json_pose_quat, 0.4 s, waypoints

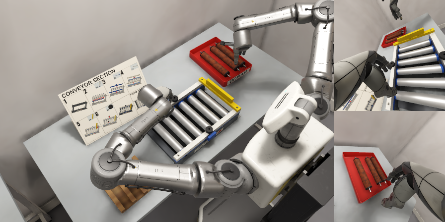R 559 -343 221, 0 0 -100, 52 -85 0, 59, tips 12 13 134, 25 88 136, 7 88 136, -12 89 131. L 543 137 222, 1 -1 -100, -52 85 -1, 59, tips 13 -14 134, 25 -89 135, 6 -89 135, -12 -89 131. Base. Camera -102 595 1303, 47 -34 -82, -62 -79 -3
{"right": {"position": [0.559, -0.343, 0.221], "rotation": [0.001, 0.962, 0.271, -0.001], "gripper": 0.059, "thumb": [0.012, 0.013, 0.134], "index": [0.025, 0.088, 0.136], "middle": [0.007, 0.088, 0.136], "ring": [-0.012, 0.089, 0.131]}, "left": {"position": [0.543, 0.137, 0.222], "rotation": [0.002, -0.271, 0.962, -0.003], "gripper": 0.059, "thumb": [0.013, -0.014, 0.134], "index": [0.025, -0.089, 0.135], "middle": [0.006, -0.089, 0.135], "ring": [-0.012, -0.089, 0.131]}, "base": [0.000, 0.000, 0.000]}

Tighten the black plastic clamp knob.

{"right": {"position": [0.559, -0.344, 0.221], "thumb": [0.012, 0.013, 0.135], "ring": [-0.012, 0.089, 0.132]}, "left": {"position": [0.547, 0.132, 0.219], "rotation": [0.001, -0.299, 0.954, -0.003], "gripper": 0.058, "thumb": [0.013, -0.016, 0.134], "index": [0.025, -0.088, 0.135], "ring": [-0.012, -0.088, 0.131]}, "base": [0.000, 0.000, 0.001]}
